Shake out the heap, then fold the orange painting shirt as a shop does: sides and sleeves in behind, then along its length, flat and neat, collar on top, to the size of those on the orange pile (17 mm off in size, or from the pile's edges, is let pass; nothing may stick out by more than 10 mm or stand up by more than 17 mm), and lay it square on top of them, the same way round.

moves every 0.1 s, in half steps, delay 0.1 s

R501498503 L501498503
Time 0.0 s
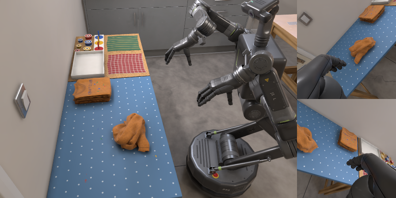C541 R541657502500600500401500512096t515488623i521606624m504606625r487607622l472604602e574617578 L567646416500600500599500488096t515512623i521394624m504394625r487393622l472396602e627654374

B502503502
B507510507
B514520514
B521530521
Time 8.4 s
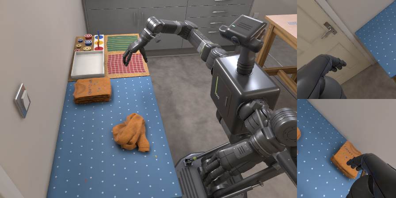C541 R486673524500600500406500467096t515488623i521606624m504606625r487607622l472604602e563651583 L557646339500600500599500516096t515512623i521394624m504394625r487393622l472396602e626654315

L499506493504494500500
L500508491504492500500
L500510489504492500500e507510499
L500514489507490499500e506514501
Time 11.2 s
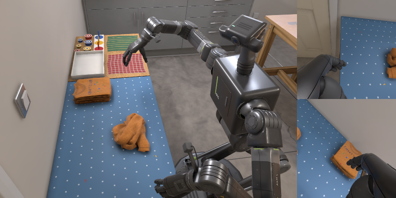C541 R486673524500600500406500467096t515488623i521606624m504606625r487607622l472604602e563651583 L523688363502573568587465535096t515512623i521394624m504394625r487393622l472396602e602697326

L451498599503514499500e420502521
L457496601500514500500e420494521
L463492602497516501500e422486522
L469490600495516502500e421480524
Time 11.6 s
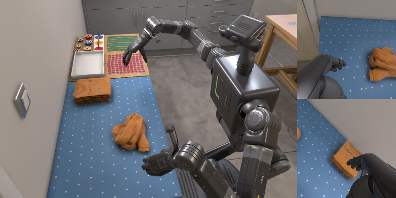C541 R486673524500600500406500467096t515488623i521606624m504606625r487607622l472604602e563651583 L512688384510573568590464525096t515512623i521394624m504394625r487393622l472396602e584697330

L474488598493514501500e424472523
L481492597490514502500e428466525
L488492591488514503500e432460524
L493492584484512506500e437456524
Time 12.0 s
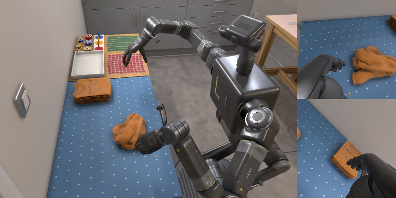C541 R486673525500600500406500467096t515488623i521606624m504606625r487607622l472604602e563651583 L507686405517577561592466517096t515512623i521394624m504394625r487393622l472396602e568691335

L495496579482512505500e438448525
L499498572480512506500e443444525
L499500561480510506500e449444525
L502502554479508508500e456442524
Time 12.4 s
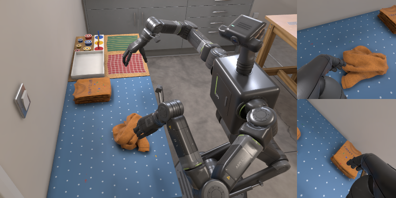C541 R486673525500600500406500467096t515488623i521606624m504606625r487607622l472604602e563651583 L506686421519586548595471513096t515512623i521394624m504394625r487393622l472396602e554681340

L504504545479506508500e461442524
L503506538478506510500e465442524
L502508529478504510500e471444522
L501508522480502511500e475444522
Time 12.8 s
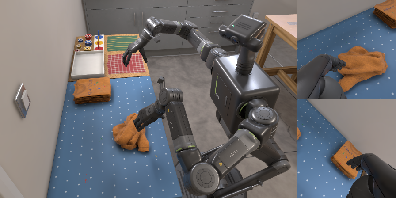C541 R486673525500600500406500467096t515488623i521606624m504606625r487607622l472604602e563651583 L505688430516593533597479513096t515512623i521394624m504394625r487393622l472396602e545668346

L500508515481502509500e479446521
L498508510481502509500e483448519
L498506505481502509500e486448522
L497506503483500510500e488454521
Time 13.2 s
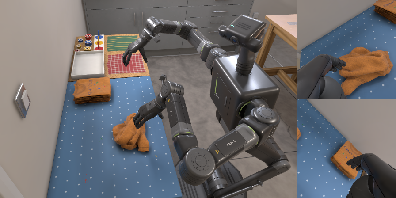C541 R486673525500600500406500467096t515488623i521606624m504606625r487607622l472604602e563651583 L504691433510598518598487514096t515512623i521394624m504394625r487393622l472396602e541657350

L496504500485500509500e491458520
L497504497486500507500e493466515
L496502494488500508500e495472511
L496502494490500507500e497472512
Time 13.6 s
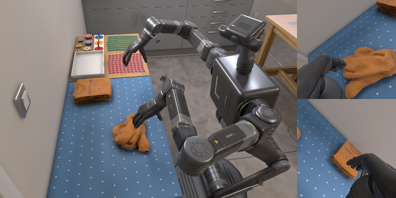C541 R486673525500600500406500467096t515488623i521606624m504606625r487607622l472604602e563650583 L503692432504600507599495515096t515512623i521394624m504394625r487393622l472396602e539648354

L498502495491500505500
L498498495493498506500e498480510
L500500496494498504500
hold
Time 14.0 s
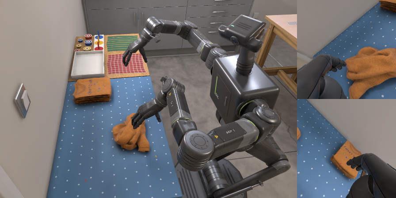C541 R486673525500600500406500467096t515488623i521606624m504606625r487607622l472604602e563651583 L502693431500600501599500516096t515512623i521394624m504394625r487393622l472396602e538643355

L501498498
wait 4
L503498497
L503496497
L503496497
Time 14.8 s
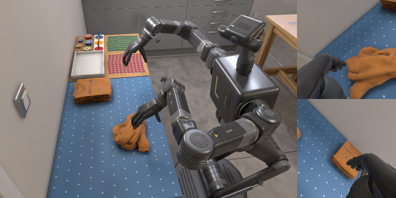C541 R486673525500600500406500467096t515488623i521606624m504606625r487607622l472604602e563651583 L502693431500600500599500516096t515512623i521394624m504394625r487393622l472396602e538643356

hold
hold
L503504497t500499500r500503500l500502501
L503510493t500493502i500504501m500502500r500506500l500504502
L502516490t500498501i500502501r500502500l500501501
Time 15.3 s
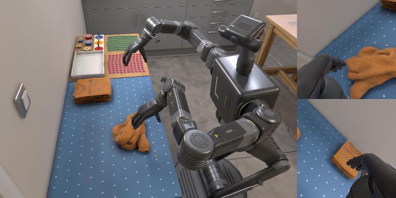C541 R486673525500600500406500467096t515488623i521606624m504606625r487607622l472604602e563651583 L502693431500600500599500516096t515511623i521394624m504394625r487395622l472397603e538643356

L501516492t500495501i500506501m500508500r500505500l500503502
L503518493t500495500i500506500m500505500r500505500l500505503
L502522490t500492500i500508500m500507500r500507500l501507503
L502524490t500490500m500505500r500505500l501507503e503508493
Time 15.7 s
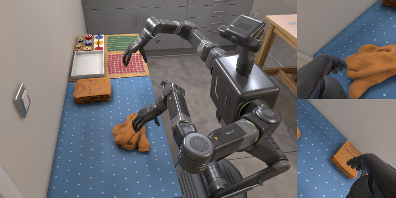C541 R486673525500600500406500467096t515488623i521606624m504606625r487607622l472604602e563651583 L502697429500600500599500516090t515506624i521403626m504400625r488401622l472402606e539645354

L501524492i500506500m500507500r500507500
L503524493i500505500m500511500r500510500l500507502
L503526493t500497498i500508500m500512500r500507500l500509502
L501524494t500492499i500511500m500512500r500509500l500508501
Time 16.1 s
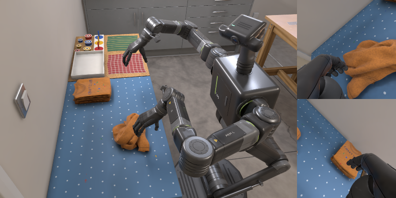C541 R486673525500600500406500467096t515488623i521606624m504606625r487607622l472604602e563650583 L502703428500600500599500516072t515496625i521410625m504410625r488411622l473410609e539648353

L500526496t500496500i500503500m500501500r500505500l500503500
L501526498t500484500i500508500m500503500r500507500l500503500
L501524498t500497500i500503500m500504500r500503500l500504500
L501522498t500496500i500505500m500505500r500504500
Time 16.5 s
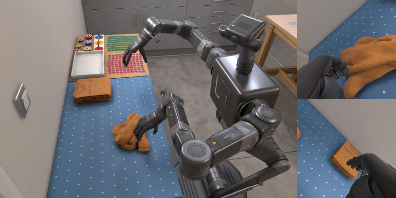C541 R486673525500600500406500467096t515488623i521606624m504606625r487607622l472604602e563650583 L502709427500600500599500516053t515486625i521418625m504417625r488418622l473416609e539651353

L501522498t500499500m500501500r500503500
L501520498t500489499i500505500m500501500l500501500
L501520498t500499500i500502500m500502500r500502500l500501500
L501516498t500497500i500503500e498504504
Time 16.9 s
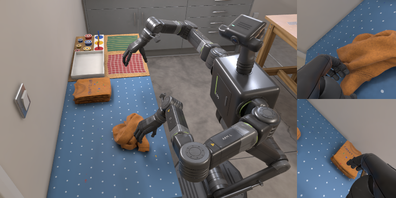C541 R486673525500600500406500467096t515488623i521606624m504606625r487607622l472604602e563650583 L502714427500600500599500516043t515480624i521423625m504420625r488422622l473420609e539654353

L501512498t500504500i501500500m500502500
L501506498t500502500i501500500
Li500499500
hold
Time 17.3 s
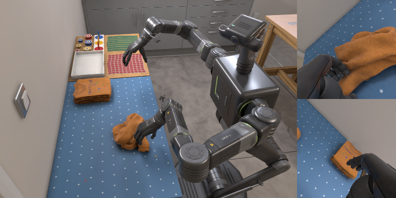C541 R486673525500600500406500467096t515488623i521606624m504606625r487607622l472604602e563650583 L501716427500600500599500516044t515482624i522424625m504423625r488423622l473420609e539655353

hold
L503500499
L503504499
L502508501
L502510501
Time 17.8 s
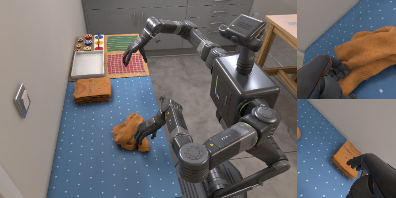C541 R486673525500600500406500467096t515488623i521606624m504606625r487607622l472604602e563650583 L501717427500600500599500516045t515483624i521423625m504423625r488423622l473420609e539656353

L503510499502502501500
L503510499
L503510499
L503510499
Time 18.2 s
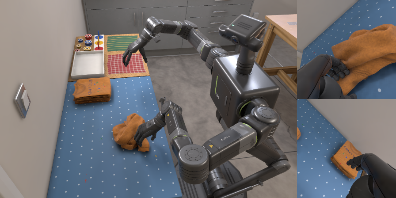C541 R486673525500600500406500467096t515488623i521606624m504606625r487607622l472604602e563650583 L501720427500600501599500515045t515483624i521423625m504423625r488423622l473420609e539658353

L503510499
L501510498
L500510500
L502510501
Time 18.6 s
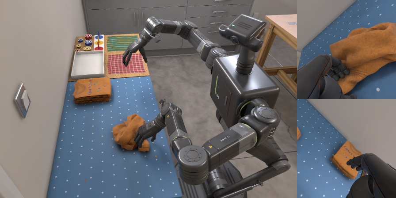C541 R486673525500600500406500467096t515488623i521606624m504606625r487607622l472604602e563650583 L501722427500600501599500515045t515483624i521423625m504423625r488423622l473420609e539659353

L503510499
L503510499
L503512499
L503496499
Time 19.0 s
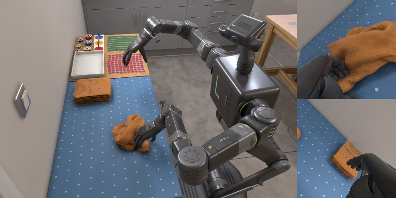C541 R486673525500600500406500467096t515488623i521606624m504606625r487607622l472604602e563650583 L501724428499600501599501515044t515483624i521423625m504424625r488423622l473420609e539661354

L503496497
hold
L501500498
Li500501500
hold
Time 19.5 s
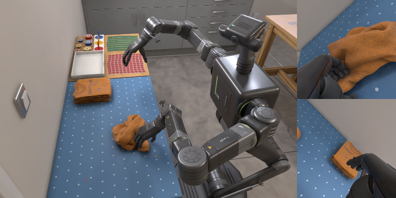C541 R486673525500600500406500467096t515488623i521606624m504606625r487607622l472604602e563650583 L501723428500600500599500515045t515483624i521423625m504423625r488423622l473420609e539661354

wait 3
L503502499
hold
hold
L503502499t500499500i500501500r500504500l500505500
Lt500491499i500505500m500502500r500506500l500506500
L503504497t500498500i500501500m500501500r500503500l500503500
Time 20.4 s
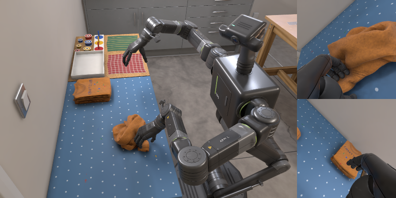C541 R486673525500600500406500467096t515488623i521606624m504606625r487607622l472604602e563650583 L501724428499600500599500515044t515482624i521424625m504424625r488424622l473423609e539661354

Lt501490498i500506499m500503499r500504500l500503500
Lt500501500i500502500m500501500r500501500l500501500
Lt500498500r500503500l500503500
L503502499t501489498i500507499m500503500r500503500l500503500
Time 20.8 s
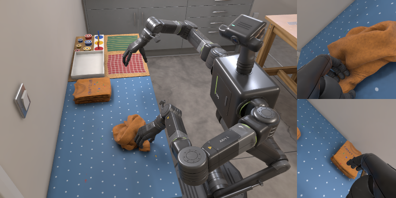C541 R486673525500600500406500467096t515488623i521606624m504606625r487607622l472604602e563650583 L501724428499600500599501515034t515476623i521427625m504426624r488428622l472426609e539661354

Lt500502501i500501500m500502501r500499500l500499500
L503504499t500495499i500504499m500501500r500503500l500502500
Lt501488497i500509499m500504500r500504500l500503500
Lt502477493i500513497m500506499
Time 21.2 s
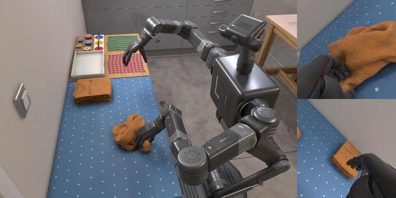C541 R486673525500600500406500467096t515488623i521606624m504606625r487607622l472604602e563650583 L501724428499600500599501515029t516473624i521430625m504429624r488429622l472427609e539661354

Lt501482494l500503500
Lt501486495i499510497m500506499r500504500l500504500
L503502499t500496499i499506499m500503500r500504500l500504500
L503504499t500500501i500504500m500501501l500504500
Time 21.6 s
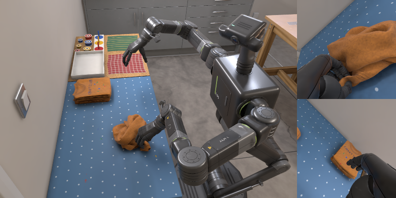C541 R486673525500600500406500467096t515488623i521606624m504606625r487607622l472604602e563650583 L501724428500600500599500515003t517455619i521439623m504436623r488435622l472433609e539661354

Lt499503502i500503500r500503500l500503500
Lt499505502i500502500r500503500l500503500
Lt499506502i500501500r500503500l500503500
Lt499505502i500500501l500501500
Lt499506502i500498501m500499502r500499500l500499500
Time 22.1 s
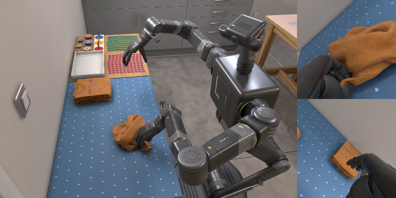C541 R486673525500600500406500467096t515488623i521606624m504606625r487607622l472604602e563650583 L501724428499600500599501515007t516460621i521440624m504437623r488439622l472438609e539661354

Lt499506502m500501502r500498500l500497500
Lt500497500i500501500m500499501r500501500l500501500
Lt502487496i500506498m500501500
Lt502482494i500509497m500502499r500503500
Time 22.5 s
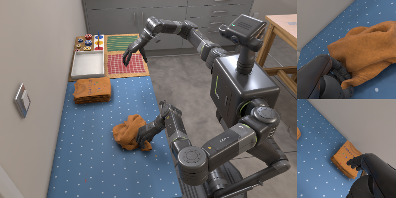C541 R486673525500600500406500467096t515488623i521606624m504606625r487607622l472604602e563650583 L501724428499600500599501515013t515466624i521439625m504438624r488438622l472436609e539661354

Lt503479491i500512496m500505499l501502500
Lt502479490i499513495
Lt503478489i499514495m500505499r500501500
Lt503478488i499515494m500505498r500501500l500501500
Lt503477488i500516494r500502500l500501500
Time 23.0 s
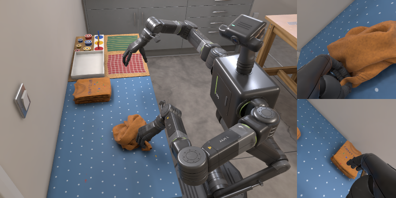C541 R486673525500600500406500467096t515488623i521606624m504606625r487607622l472604602e563650583 L501724428499600500599501515001t516457621i521441624m504440623r488442622l473440609e539661354

Lm500505498l500502500
hold
Lt503477488
Li498517494m501505499
hold
L503504497m500506499r500501500
Lt503476487i499518493l500501500
hold
L505500498t503475487m501506498r500501500
L505488498l500501500
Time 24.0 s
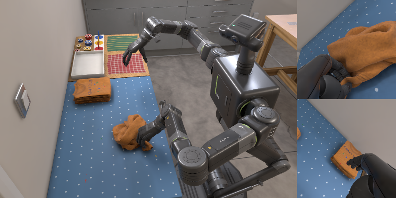C541 R486673525500600500406500467096t515488623i521606624m504606625r487607622l472604602e563650583 L501724428499600501599501515000t516457622i521441625m504442623r488444622l473443609e539661354

L505476498
L505464498498500499500r500501500
L507458499
L505454498500498500500
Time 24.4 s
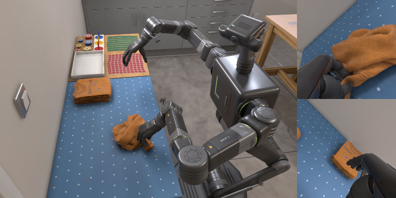C541 R486673525500600500406500467096t515488623i521606624m504606625r487607622l472604602e563650583 L502719427500600500599500515000t516457622i521441625m505442624r488445622l472443609e539659353

L506452496
L505448494e502466495
L508448493499500502500e504464491
L507448490498500504500e506468492
